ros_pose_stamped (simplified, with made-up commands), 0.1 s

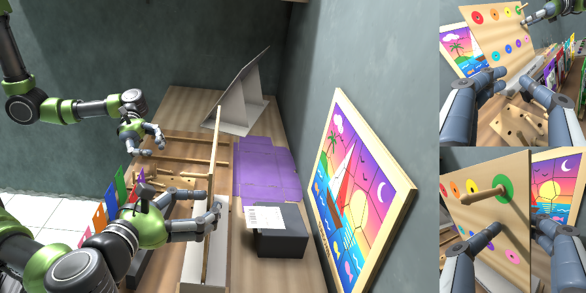R 636 -394 228, 91 41 0, 41 -91 0, 30, tips 0 -25 145, 12 23 147, -12 23 147. L 532 -61 145, 52 -85 2, -75 -47 -46, 18, tips 0 18 146, 12 -17 147, -12 -17 147. Base. Camera 565 -845 614, 16 85 -50, 99 -13 9
right_pose: {position: {x: 0.6364, y: -0.3940, z: 0.2284}, orientation: {x: -0.692, y: -0.150, z: -0.690, w: 0.150}}
right_gripper: {position: 0.0302}
right_thumb: {thumb_x: 0.0000, thumb_y: -0.0246, thumb_z: 0.1454}
right_index: {index_x: 0.0115, index_y: 0.0228, index_z: 0.1466}
right_middle: {middle_x: -0.0115, middle_y: 0.0227, middle_z: 0.1469}
left_pose: {position: {x: 0.5319, y: -0.0610, z: 0.1453}, orientation: {x: 0.511, y: -0.477, z: 0.689, w: 0.190}}
left_gripper: {position: 0.0180}
left_thumb: {thumb_x: 0.0000, thumb_y: 0.0181, thumb_z: 0.1456}
left_index: {index_x: 0.0115, index_y: -0.0170, index_z: 0.1467}
left_middle: {middle_x: -0.0115, middle_y: -0.0169, middle_z: 0.1467}
base: {forward: 0.0000, left: 0.0000, turn_left: 0.000}

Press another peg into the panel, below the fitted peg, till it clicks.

right_pose: {position: {x: 0.6366, y: -0.3939, z: 0.2284}, orientation: {x: -0.693, y: -0.149, z: -0.689, w: 0.150}}
right_gripper: {position: 0.0296}
right_thumb: {thumb_x: 0.0000, thumb_y: -0.0248, thumb_z: 0.1450}
right_index: {index_x: 0.0115, index_y: 0.0224, index_z: 0.1468}
right_middle: {middle_x: -0.0115, middle_y: 0.0225, middle_z: 0.1469}
left_pose: {position: {x: 0.5129, y: -0.0107, z: 0.0960}, orientation: {x: 0.638, y: -0.348, z: 0.647, w: 0.232}}
left_gripper: {position: 0.0175}
left_thumb: {thumb_x: 0.0000, thumb_y: 0.0180, thumb_z: 0.1457}
left_index: {index_x: 0.0115, index_y: -0.0169, index_z: 0.1467}
left_middle: {middle_x: -0.0115, middle_y: -0.0176, middle_z: 0.1467}
base: {forward: 0.0000, left: 0.0001, turn_left: 0.000}
